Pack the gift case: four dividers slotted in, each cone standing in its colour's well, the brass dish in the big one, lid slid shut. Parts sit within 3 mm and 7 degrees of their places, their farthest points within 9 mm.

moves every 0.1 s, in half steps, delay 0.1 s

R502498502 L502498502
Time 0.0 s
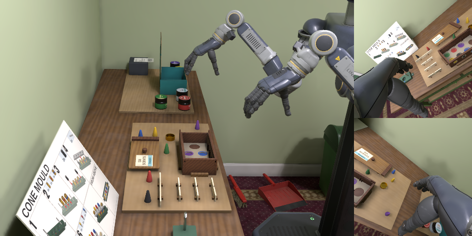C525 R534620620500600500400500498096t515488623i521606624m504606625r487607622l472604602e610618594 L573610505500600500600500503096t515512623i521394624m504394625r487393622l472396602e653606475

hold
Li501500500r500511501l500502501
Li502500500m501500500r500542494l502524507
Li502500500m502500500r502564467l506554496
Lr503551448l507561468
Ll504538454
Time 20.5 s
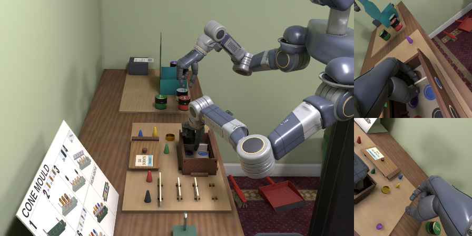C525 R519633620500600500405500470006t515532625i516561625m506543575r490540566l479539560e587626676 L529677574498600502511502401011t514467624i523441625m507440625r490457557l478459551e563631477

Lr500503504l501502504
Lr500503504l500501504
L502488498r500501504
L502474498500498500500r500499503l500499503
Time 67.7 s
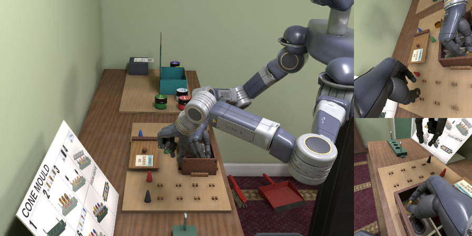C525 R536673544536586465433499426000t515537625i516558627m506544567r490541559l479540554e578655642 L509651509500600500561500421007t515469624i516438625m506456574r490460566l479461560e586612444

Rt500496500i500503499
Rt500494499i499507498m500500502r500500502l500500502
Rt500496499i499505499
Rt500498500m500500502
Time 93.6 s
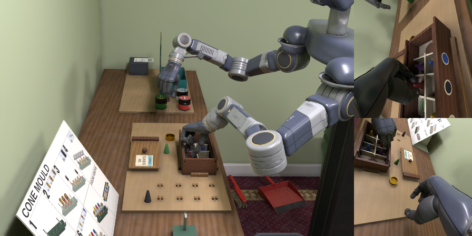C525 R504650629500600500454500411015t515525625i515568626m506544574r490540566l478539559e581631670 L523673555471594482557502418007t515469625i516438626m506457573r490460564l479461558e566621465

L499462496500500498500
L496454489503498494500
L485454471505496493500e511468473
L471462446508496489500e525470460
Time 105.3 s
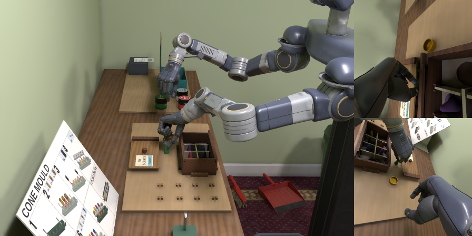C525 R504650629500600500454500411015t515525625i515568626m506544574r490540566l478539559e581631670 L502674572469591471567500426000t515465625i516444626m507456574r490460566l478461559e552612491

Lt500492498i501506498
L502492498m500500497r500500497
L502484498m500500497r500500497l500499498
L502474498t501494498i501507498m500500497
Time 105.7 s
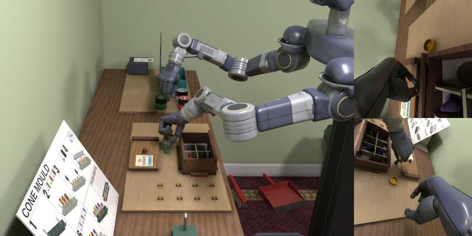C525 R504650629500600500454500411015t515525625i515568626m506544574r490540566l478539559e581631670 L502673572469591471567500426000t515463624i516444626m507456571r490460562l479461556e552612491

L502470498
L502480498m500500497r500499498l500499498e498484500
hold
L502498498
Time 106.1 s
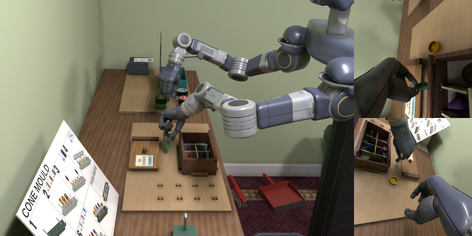C525 R504650629500600499454500411015t515525625i515568626m506544574r490540566l478539559e581631670 L502669571469591471568500426000t515464624i516444626m507456567r490459560l479460554e551609490

hold
L502496498
L503482496
L505464493
L511452486502498500500
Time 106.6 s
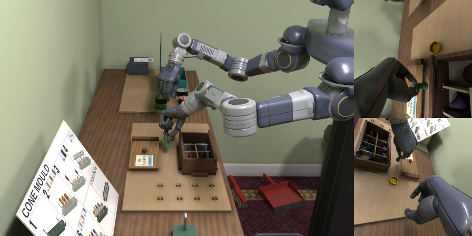C525 R504650629500600499454500411015t515525625i515568626m506544574r490540566l478539559e581631670 L502666571469591471567500426000t515464624i516444626m507456566r490459559l478459553e551608490

L518448477
L534446457e512466455
Re498496502 L547448437500498500500
L557460425
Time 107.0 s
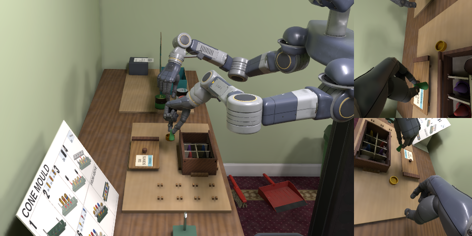C525 R504651629500600499454500411015t515525625i515568626m506544574r490540566l478539559e581631670 L507656564469591472568501427000t515464624i516444626m507456566r490459559l478459553e553602484

L563478417502496500500
L562518421
L552548432500498500500
L536570455500498500500
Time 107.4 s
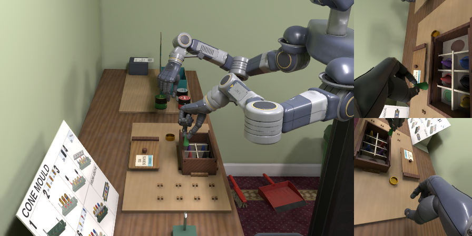C525 R504650629500600500454500411015t515525625i515568626m506544574r490540566l478539559e581630670 L520655548469591472569502428000t515464624i516444626m507456566r490459559l478459553e561600467

L520576477e517544483
L510564491502498500500e509536495
L503544496
R502500498 L502528498
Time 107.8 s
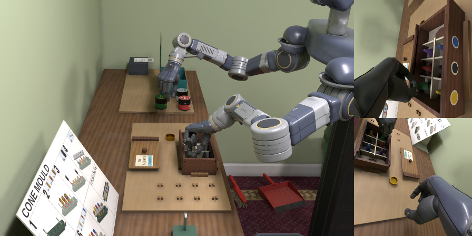C525 R504650629500600500454500411015t515525625i515568626m506544574r490540566l478539559e581630670 L524669543469591473570503429000t515464624i516445626m507456566r490459559l478459553e566609461

L502518498
L500510498
L502506498
hold
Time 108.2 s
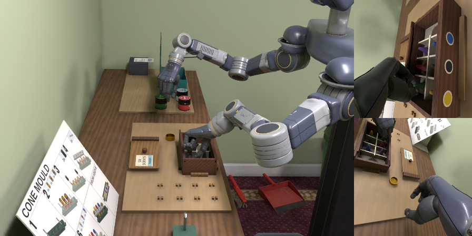C525 R504650629500600500454500411015t515525625i515568626m506544574r490540566l478539559e581630670 L523673543469591473571503429000t515464624i516445626m507456566r490459559l478459553e567612461

L502500500
hold
hold
Lt501495499i501505499r500499500
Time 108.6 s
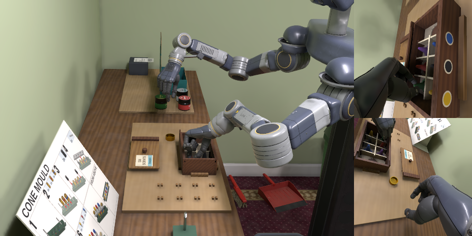C525 R504650629500600500454500411015t515525625i515568626m506544574r490540566l478539559e581630670 L524673543469591473571503429000t515464624i516445626m507456566r490459559l478459553e567613461

Lt500498500i500502500r500499500
Lt500501500i500499500r500501500
Lt500502500i500498500r500501500
Lt500503499i499496499
Lt500504500i499495500
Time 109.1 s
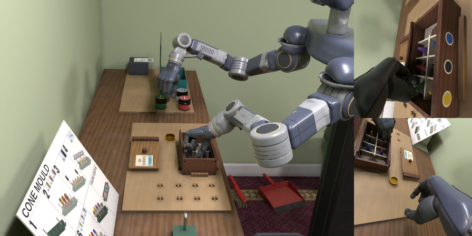C525 R504650629500600500454500411015t515525625i515568626m506544574r490540566l478539559e581630670 L524673543469591473571503429001t514466624i516443626m507456566r490459559l478459553e567613461

Li499495500m500500502r500500502l500501502
Lt501501500m500499504r500500504l500501504
hold
Lm499499503r500500504l501501504
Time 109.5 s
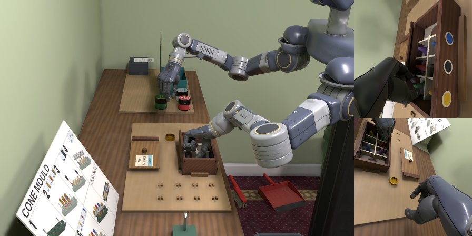C525 R504650629500600500454500411015t515525625i515568626m506544574r490540566l478539559e581630670 L524673543469591473571503429007t514469624i515438626m507456568r490459561l478460555e567613461

L502496498m499500502
L502482498m500500502l500500502
L502464500500498500500m500500502r500500501l500500501
L498452510505494497500
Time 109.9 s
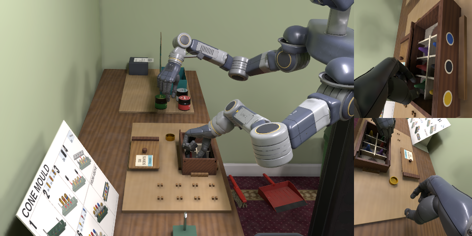C525 R504650629500600500454500411015t515525625i515568626m506544574r490540566l478539559e581630670 L524672543469591473571503429007t515468624i515438626m506455572r490459565l479461559e567612461

L492446523511488494500e483478515
L479454551516484490500m500501501e466488543
L470468580520480487500e454504567
L466484596521478485500m500501501e451514585
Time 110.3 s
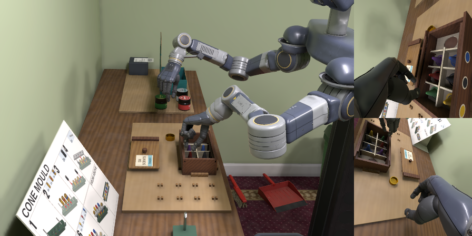C525 R504650629500600500454500411015t515525625i515568626m506544574r490540566l478539559e581630670 L521661549475594477576505435007t515468624i515438626m506456573r490460566l479461560e563608465

L465496600523476486500e458522590
L465500602522476488500e464518591
L465500600522478488500e472518593
L465502600522478488500e480518592
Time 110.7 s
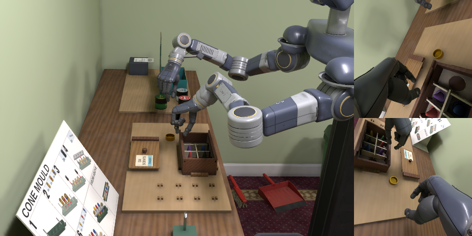C525 R504651629500600500454500411015t515525625i515568626m506544574r490540566l478539559e581630670 L514660571489599490587505451006t515468624i515438626m506456574r490460566l479461560e553611485

L466508596522476488500e487516591
L468526584522478488500e495522578
L475542567520480489500
L485548538515486494500
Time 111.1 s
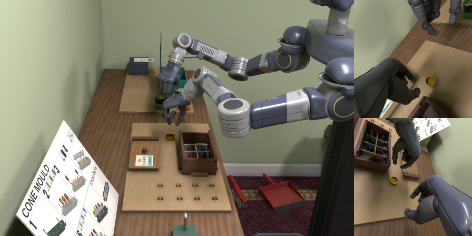C525 R504651629500600500454500411015t515525625i515568626m506544574r490540566l478539559e581631670 L507663593501600505594501466006t515468624i515438626m506456574r490460566l479461560e550615504

L494546511511492498500
L498536498
L501524496502498500500
L502512498
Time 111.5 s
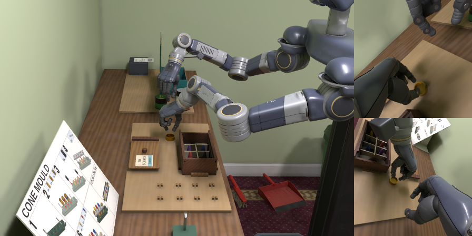C525 R504650629500600500454500411015t515525625i515568626m506544574r490540566l478539559e581630670 L504673598504599513596500474006t515468624i515438626m506456574r490460566l479461560e552621509

hold
hold
hold
hold
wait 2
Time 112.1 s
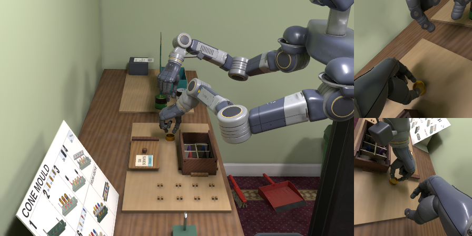C525 R504650629500600499454500411015t515525625i515568626m506544574r490540566l478539559e581630670 L504674599504599513597500474006t515468624i515438626m506456574r490460566l479461560e552622509

hold
L501496496
hold
L502498498
hold
Lt500508500i500492499
L502500498t500516500i500485499
L502502498
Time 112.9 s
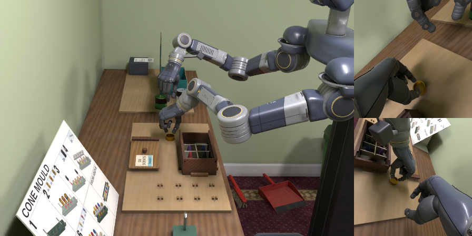C525 R504650629500600500454500411015t515525625i515568626m506544574r490540566l478539559e581630670 L504674598504599513597500474008t515470624i515437626m506456574r490460566l479461560e552622509

Lt500509500i500491500
L502502498
hold
hold
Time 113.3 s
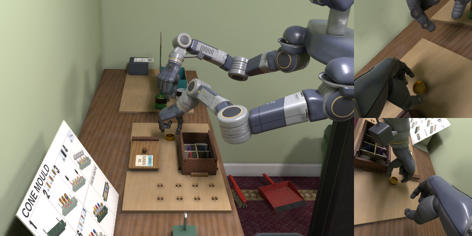C525 R504650629500600500454500411015t515525625i515568626m506544574r490540566l478539559e581630670 L504675598504599513597500474029t515484624i515422625m506456574r490460566l479461560e552623509

L503500496
L503502496
L502502498
L502504498
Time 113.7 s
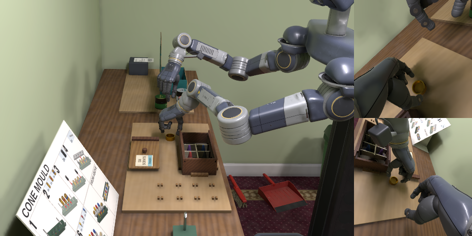C525 R504650629500600500454500411015t515525625i515568626m506544574r490540566l478539559e581630670 L504675598504599513597500474030t515484624i515422625m506456574r490460566l479461560e552623509

L502508498
L502512498
L502516498
L502514498
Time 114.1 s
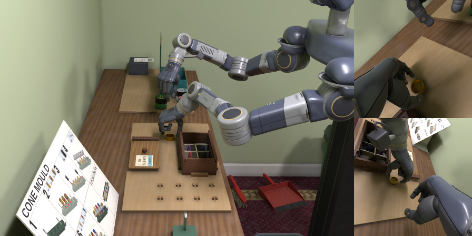C525 R504650629500600500454500411015t515525625i515568626m506544574r490540566l478539559e581630670 L505678598504599513597500474030t515484624i515422625m506456574r490460566l479461560e552624509

L502510498e499498504
hold
L500500498
hold
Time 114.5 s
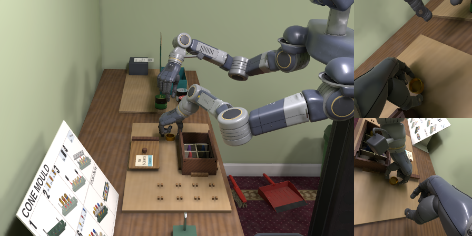C525 R504650629500600500454500411015t515525625i515568626m506544574r490540566l478539559e581630670 L505680598504599513597500474030t515484624i515422625m506456574r490460566l479461560e553624509

L502498498
hold
Lt500494500i500505500
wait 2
Lt500496500i500504500
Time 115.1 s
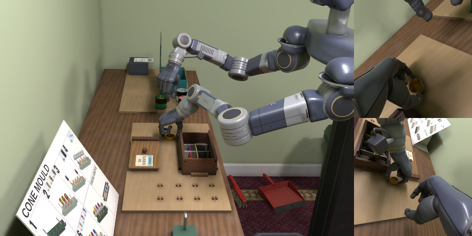C525 R504650629500600500454500411015t515525625i515568626m506544574r490540566l478539559e581630670 L505680598504599513597500474024t515480624i515426625m506456574r490460566l479461560e553624509

Li500504500
Lt500497500i500504500
Lt500499500i500502500
Lt500494499i500506499m500500498r500500498l500499498
L502496498m500500497r500500497l501500497
L502488498t500492499i500508499m500500497l501500497
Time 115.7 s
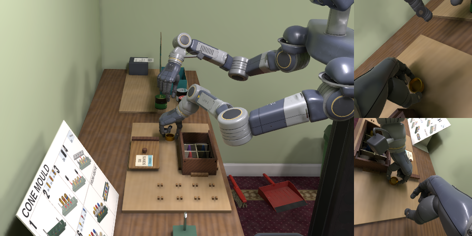C525 R504650629500600500454500411015t515525625i515568626m506544574r490540566l478539559e581630670 L505680598504599513597500474020t515478624i515429625m506457573r490459565l479461559e553624509

L502478498i501507499m500500497r500500497l501500497
L502470498m500500497r499500497
L502472498m500500497l500500498
Lm500500497r500500497l500500498
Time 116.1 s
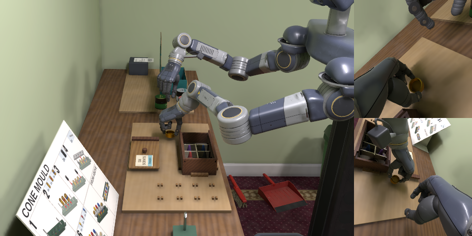C525 R504650629500600500454500411015t515525625i515568626m506544574r490540566l478539559e581630670 L505675598503599513597500474019t515477624i515429626m506456569r490460561l479461555e552623509

hold
Lm500500497r500499498l500499498
hold
L502490498
L503474496m500499499r500499499l500499499
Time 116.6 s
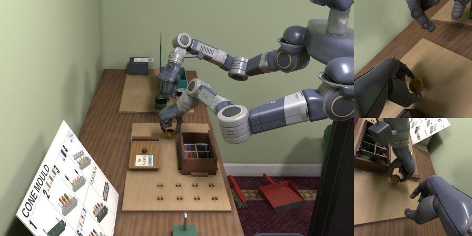C525 R504650629500600500454500411015t515525625i515568626m506544574r490540566l478539559e581630670 L505674598504599513597500474019t515477624i515429626m506456565r490459558l479460553e552622509

L505458495
L510450491e493474493
L523444484
L540440470
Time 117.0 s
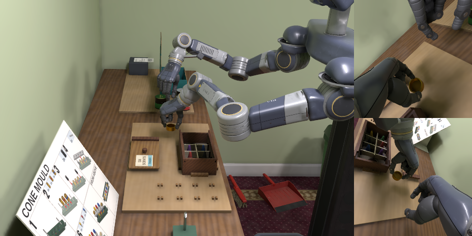C525 R504650629500600499454500411015t515525625i515568626m506544574r490540566l478539559e581630670 L505667598503599513597500474020t515477624i515429626m506456564r490458557l478459552e551619508

L558452457
L572474445e506498442
L576508444e512512441
L569540449498500498500e519532450
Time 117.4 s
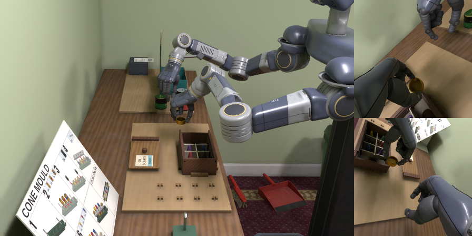C525 R504651629500600499454499411015t515525625i515568626m506544574r490540566l478539559e581630670 L517657589503599513597500474020t515477625i515429626m506455564r490458557l478459552e551616497

L553562462e521540461
L530572477500500498500e518538475
L514564488
L507546495
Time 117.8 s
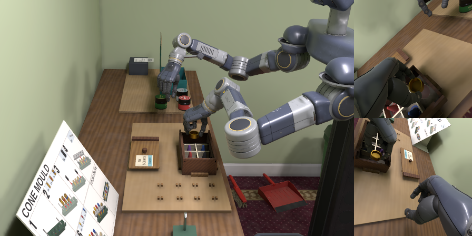C525 R504650629500600500454500411015t515525625i515568626m506544574r490540566l478539559e581630670 L528669581504599513597500474020t515477625i515429626m506455564r490458557l478459552e555624489

L502530498
L502520498
L502512498
L500506498
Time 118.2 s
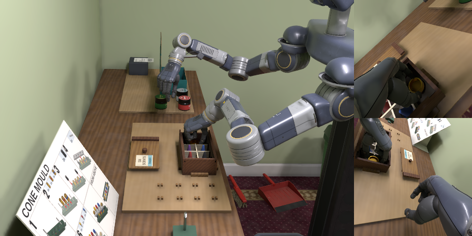C525 R504650629500600499454500411015t515525625i515568626m506544574r490540566l478539559e581630670 L528677581504599513597499474020t515477625i515429626m506455564r490458557l478459552e557628488

L500502498
L502500498
hold
hold
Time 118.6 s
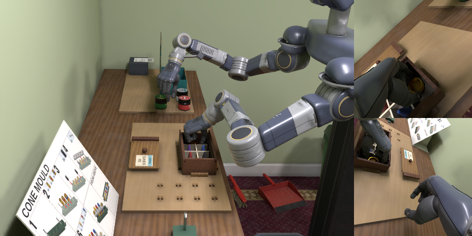C525 R504650629500600500454500411015t515525625i515568626m506544574r490540566l478539559e581630670 L528678581504599513597499474020t515477625i515429626m506455564r490458557l478459552e557629488

Lt500496499i500504499
Lt500499500i500501500
Lt500502500i500498500
Lt500503500i500497500
Lt500504500i500496500
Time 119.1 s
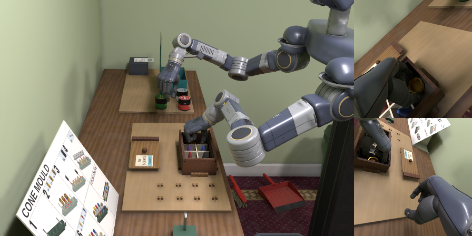C525 R504650629500600500454500411015t515525625i515568626m506544574r490540566l478539559e581630670 L528678581504599513597499474022t515479625i515428626m506455564r490458557l478459552e557629488

Lt500504500i500496500m500500501r500500501l500500501
Li500498500m500501505r500500503l500500503
Lt500501500m500500506r500501504l500501503
R500500490 L502490498m500500506r500501502
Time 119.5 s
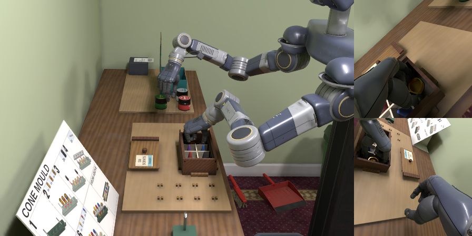C525 R504650629500600500454500411015t515525625i515568626m506544574r490540566l478539559e581630670 L528678581504599513597499474027t515482625i515424626m506456567r490458559l478459554e557629488

R494504475502498500500 L502474498m500500505r500502504l501502503
R491508460502496500500 L503458494m500501504l501501503e490474496
R486510451500496500500 L503446484498500502500l501501503
R480514436500496500500 L502444462496500501500m500500501r500500502
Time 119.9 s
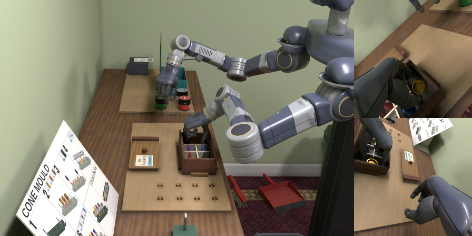C525 R502652623500600500455500411015t515525625i515568626m506544574r490540566l478539559e579631668 L528672580504599513597499474027t515482625i515424626m506457573r490461563l479461557e556626488

R475518419500494500500 L503448434496500501500l500500502
R473522406500494502500e456498460 L501456409496500501500e525474423
R470522402500494502500e455494456 L503466397496500501500r500499501e537476413
R470522402500492502500e452494447 L504474393494500501500e550484411
